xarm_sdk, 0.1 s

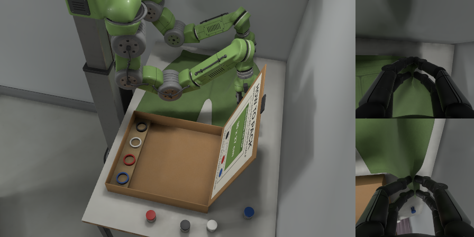R 529 -133 172, 30 -18 -94, 95 9 29, 0, tips 18 -11 146, 18 5 147, -18 8 148, -18 -8 148. L 490 276 86, 26 25 -93, 96 0 27, 0, tips 18 3 148, 18 -7 149, -18 -14 146, -18 4 146. Base. Camera 442 -1017 1220, -14 58 -80, 97 23 0
right.set_servo_cartesian([529.0, -133.2, 171.6, 163.0, 11.6, 91.9])
right.set_gripper_position(2)
right.move_thumb(18.0, -11.2, 145.6)
right.move_index(18.4, 5.1, 146.9)
right.move_middle(-18.4, 8.1, 147.9)
right.move_ring(-18.4, -8.0, 147.7)
left.set_servo_cartesian([489.8, 276.3, 86.5, 163.7, -13.7, 93.9])
left.set_gripper_position(0)
left.move_thumb(18.4, 2.5, 147.6)
left.move_index(18.4, -7.4, 148.6)
left.move_middle(-18.4, -14.5, 145.6)
left.move_ring(-18.4, 4.0, 146.4)
base.move(0.0, 0.0, 0.0)

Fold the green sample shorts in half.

right.set_servo_cartesian([515.0, -133.5, 183.1, 161.4, 11.8, 91.6])
right.set_gripper_position(0)
right.move_thumb(18.0, 5.8, 137.6)
right.move_index(18.4, -21.9, 129.9)
right.move_middle(-18.4, -21.9, 129.9)
right.move_ring(-18.4, 22.0, 129.7)
left.set_servo_cartesian([484.6, 277.1, 92.9, 162.2, -13.4, 94.2])
left.move_thumb(18.4, -14.0, 139.2)
left.move_index(18.4, 16.9, 135.5)
left.move_middle(-18.4, 3.5, 138.2)
left.move_ring(-18.4, -14.5, 135.9)
base.move(0.1, 0.0, 0.0)
